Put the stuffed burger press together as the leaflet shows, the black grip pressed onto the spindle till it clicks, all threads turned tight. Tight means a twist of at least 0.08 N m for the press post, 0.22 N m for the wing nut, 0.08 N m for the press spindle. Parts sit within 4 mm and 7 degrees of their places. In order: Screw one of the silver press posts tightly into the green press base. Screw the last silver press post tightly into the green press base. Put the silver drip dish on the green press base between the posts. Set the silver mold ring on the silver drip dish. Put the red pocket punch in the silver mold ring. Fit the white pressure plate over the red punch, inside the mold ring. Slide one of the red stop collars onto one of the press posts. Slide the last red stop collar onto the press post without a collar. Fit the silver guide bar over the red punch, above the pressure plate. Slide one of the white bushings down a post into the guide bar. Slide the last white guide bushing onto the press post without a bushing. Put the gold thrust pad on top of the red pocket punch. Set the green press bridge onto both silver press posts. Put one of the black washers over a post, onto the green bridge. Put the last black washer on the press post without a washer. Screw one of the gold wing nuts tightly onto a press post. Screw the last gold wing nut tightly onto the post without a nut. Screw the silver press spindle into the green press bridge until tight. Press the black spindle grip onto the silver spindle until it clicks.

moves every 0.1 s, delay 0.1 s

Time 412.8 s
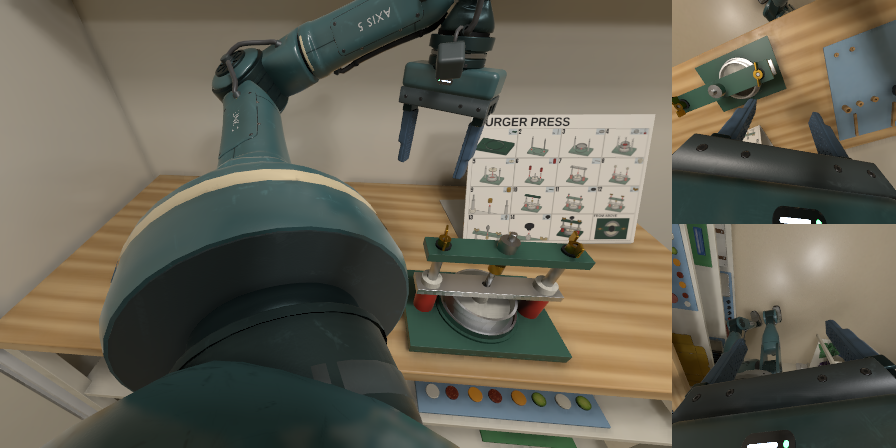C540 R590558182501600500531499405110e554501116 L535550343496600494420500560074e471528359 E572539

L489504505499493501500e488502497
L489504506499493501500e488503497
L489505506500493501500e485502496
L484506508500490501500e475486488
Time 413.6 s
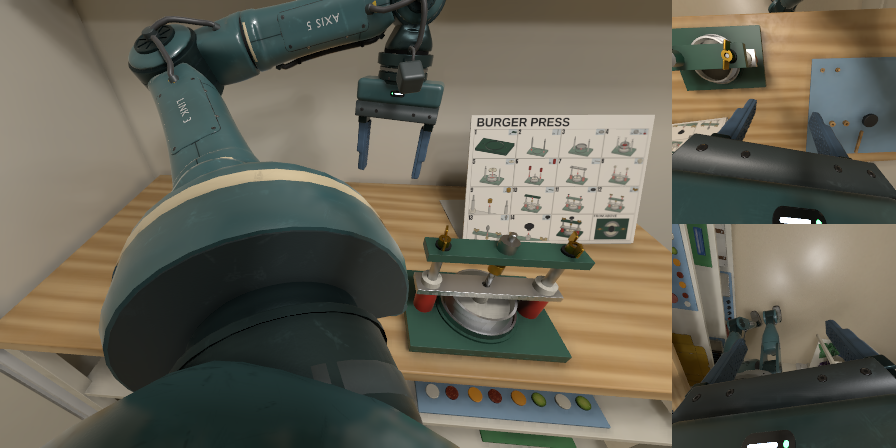C540 R590558182501600500531499405110e554501116 L520556351497599489404500529074e452520349 E572539

L458515521497473501500e466485466
L456516522497471500500
L457517523497471500500e474498472
L458516523497472500500e479503477
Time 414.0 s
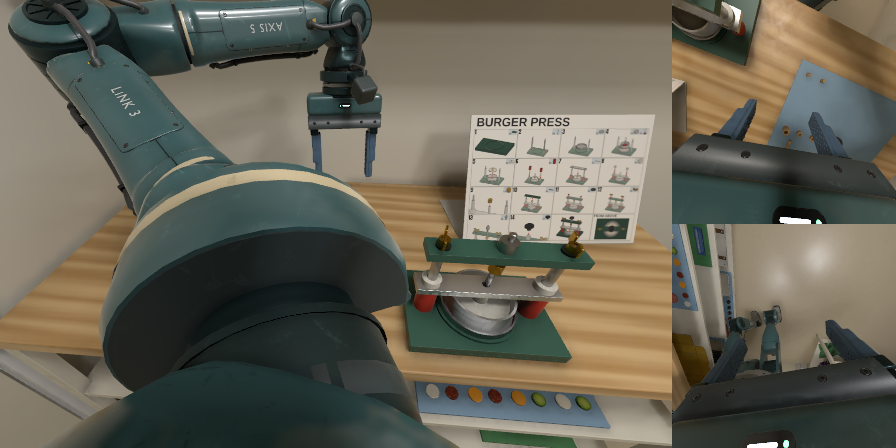C540 R590558182501600500531499405110e554501116 L502564360503599484401501487074e436513334 E572539

L459516523498472500500e483502479
L458517523498471500500
L457517523498471499500
L458516523498472498500
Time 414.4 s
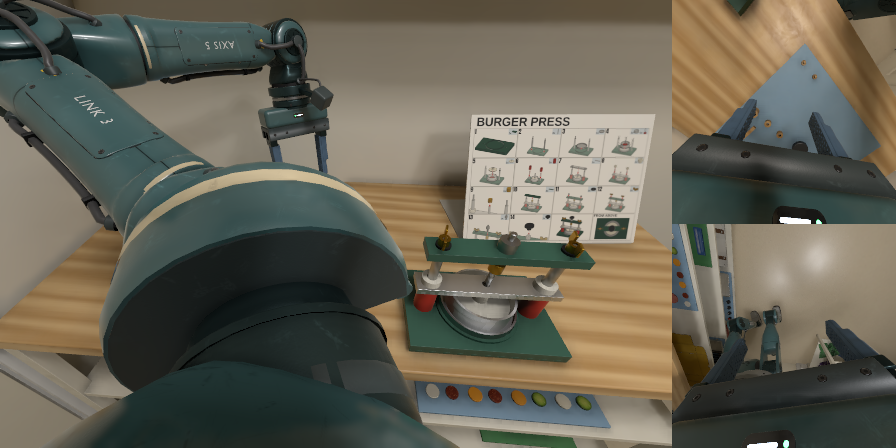C540 R590558182501600500531499405110e554501116 L483571370512598483416501445074e428514324 E572539

L458517524498471498500
L459517524498471498500
L459518524499472499500
L459521524499472498500
